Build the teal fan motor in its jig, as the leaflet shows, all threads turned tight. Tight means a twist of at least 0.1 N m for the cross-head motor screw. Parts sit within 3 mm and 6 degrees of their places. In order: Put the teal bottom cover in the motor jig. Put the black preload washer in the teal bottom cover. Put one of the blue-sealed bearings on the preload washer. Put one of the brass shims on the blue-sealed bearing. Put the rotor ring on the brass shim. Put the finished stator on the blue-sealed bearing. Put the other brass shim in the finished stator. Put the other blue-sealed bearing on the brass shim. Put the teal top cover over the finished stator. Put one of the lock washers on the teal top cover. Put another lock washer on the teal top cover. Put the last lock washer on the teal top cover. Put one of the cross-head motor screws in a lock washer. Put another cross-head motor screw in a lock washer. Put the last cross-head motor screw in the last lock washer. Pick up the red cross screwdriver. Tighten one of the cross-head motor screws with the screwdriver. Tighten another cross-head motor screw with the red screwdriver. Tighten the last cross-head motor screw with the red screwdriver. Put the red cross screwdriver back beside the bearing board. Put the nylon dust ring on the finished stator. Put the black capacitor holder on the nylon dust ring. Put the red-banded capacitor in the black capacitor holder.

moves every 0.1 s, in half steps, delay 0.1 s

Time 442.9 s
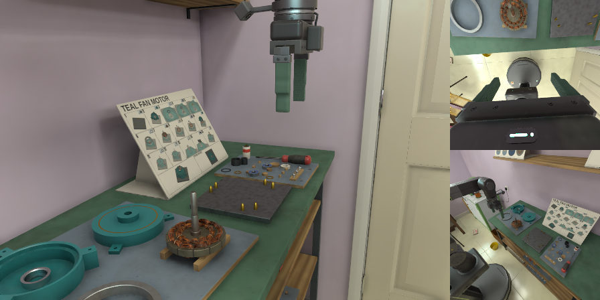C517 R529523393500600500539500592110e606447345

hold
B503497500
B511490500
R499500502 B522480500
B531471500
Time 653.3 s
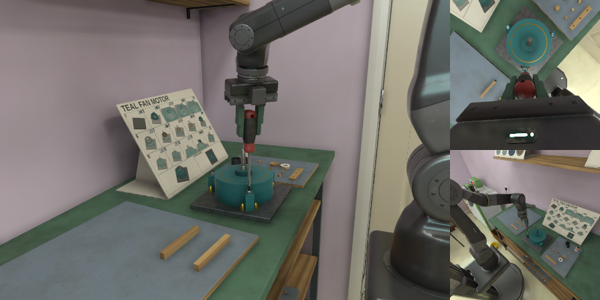C517 R514548446497598519598499522033e584447390

R506506498500618500500
R504506499500618500500
R503506497500620500500
R503506497500620500500
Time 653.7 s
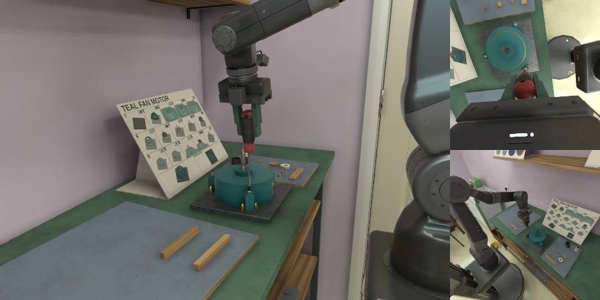C517 R515548446512598514579499439033e577448393

R503506495501620502500
R503506495501618502500
R501506496500602500500
R499504498500576500500
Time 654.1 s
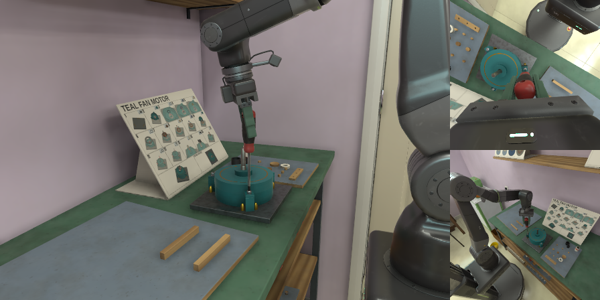C517 R515548445518598500505499400033e572450396

R501504498500546500500
R501504498502520501500
hold
R500504500500502500500
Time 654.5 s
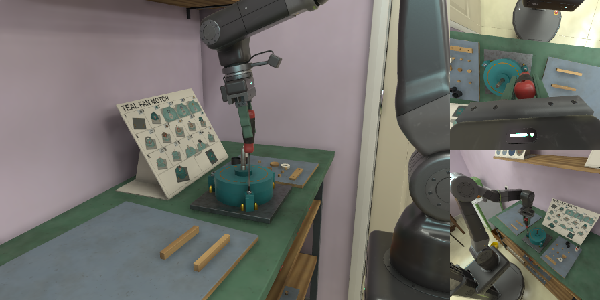C517 R515549444518598495477499403033e571450398

hold
hold
R502500499500494500500
R502490499500486500500
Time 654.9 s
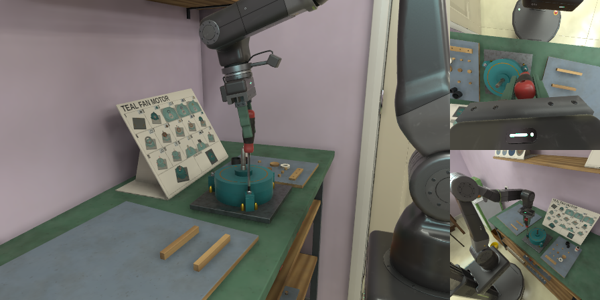C517 R515548444518598495477499403033e570450398

R502486499500472500500
R502490499500456500500
R502498501500432500500
R501500502500406500500
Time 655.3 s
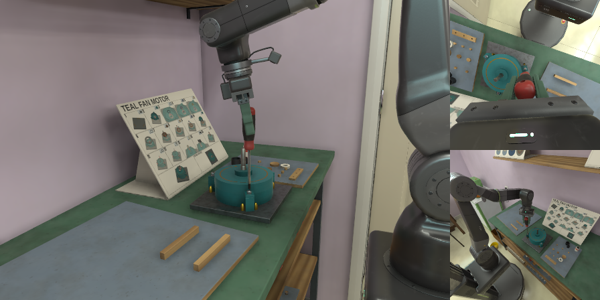C517 R515547445519598499504499400033e572450397

R501498504500390500500
R501498502501386502500
R501500502501386502500
R499498502500386500500
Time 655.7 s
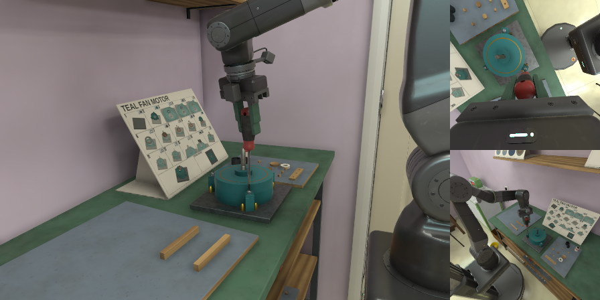C517 R515547445513598513575499434033e576449394

R498498501500384500500
R498498501500384500500
R498500501500384500500
R496500499500386500500
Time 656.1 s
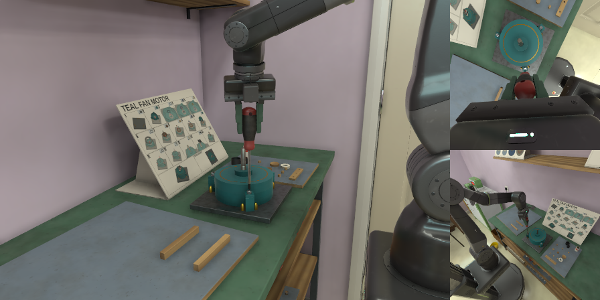C517 R514547446498598518599499514033e583447391

R498498499502386499500
R499498496502384499500
R499500496500386500500
R498500499499388498500
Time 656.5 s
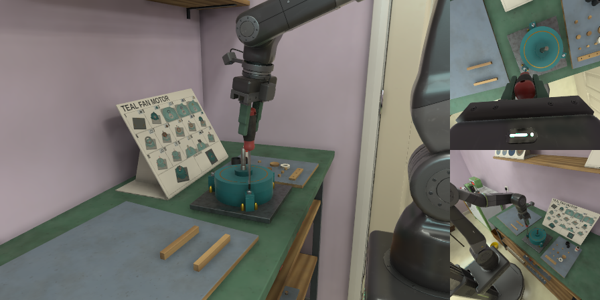C517 R513547445485598511554499584033e588447389

R499500498501388498500
R499500496500386500500
R500500494500384500500
R501498496500384500500
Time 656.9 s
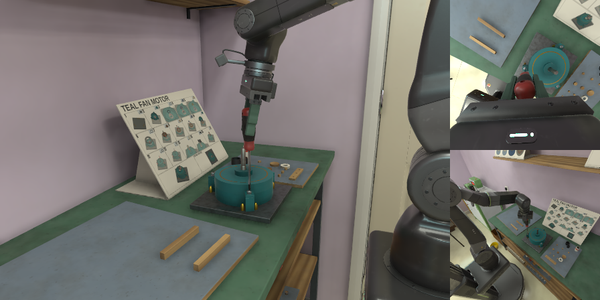C517 R513547445482598498484499599033e586447391

R503498495500384500500
R503500497500384500500
R503500497500398500500
R504500499500424500500
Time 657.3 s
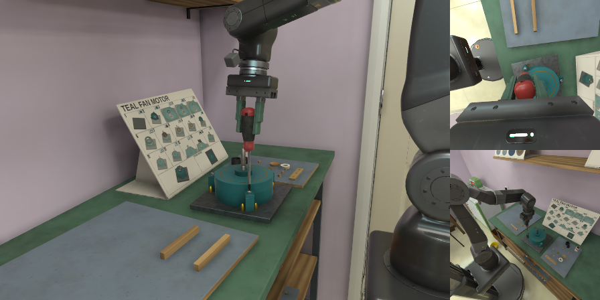C517 R513547444491598484410499544033e580448396

R504500499500454500500
R501500498501480502500
R501504498
R502508499
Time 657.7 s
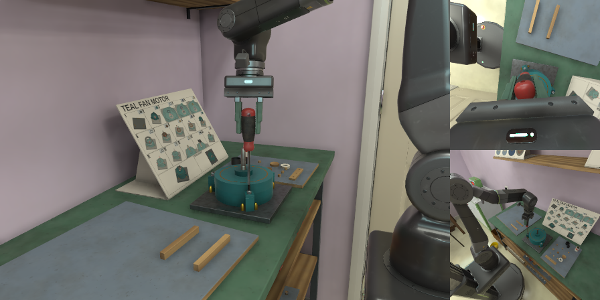C517 R514547444496598482401499516033e577449397

R500508500500512500500
R498504501502534499500
R498504501502564499500
R499504502502594499500
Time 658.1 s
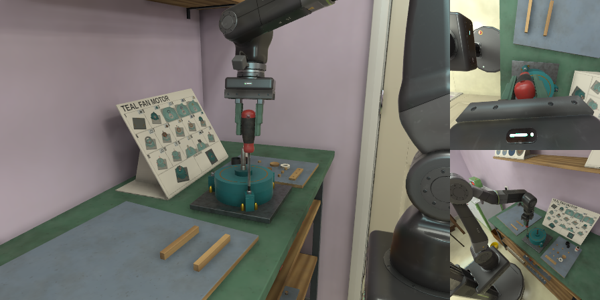C517 R514548444493598483405499532033e577449397

R499504502502614499500
R499504504502620499500
R501504504500618500500
R501504504500618500500
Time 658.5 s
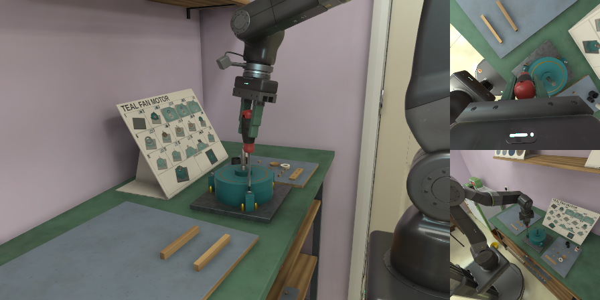C517 R513549444483598492450498586033e583447393

R501504504500618500500
R501504504499616498500
R503504503499614498500
R503504503500614500500
